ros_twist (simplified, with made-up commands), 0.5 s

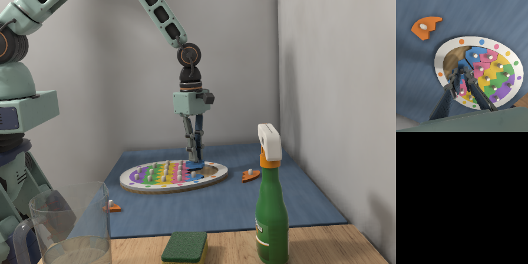R 525 20 69, 0 0 -100, -64 -77 0, 12. Base. Camera 542 -1088 373, -1 98 -21, 100 -1 -6

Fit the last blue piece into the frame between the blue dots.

twist: {linear: {x: 0.002, y: -0.002, z: -0.039}, angular: {x: 0.00, y: 0.00, z: 0.00}}
gripper: {position: 0.000}
cmd_vel: {linear: {x: 0.000, y: 0.000}, angular: {z: 0.000}}
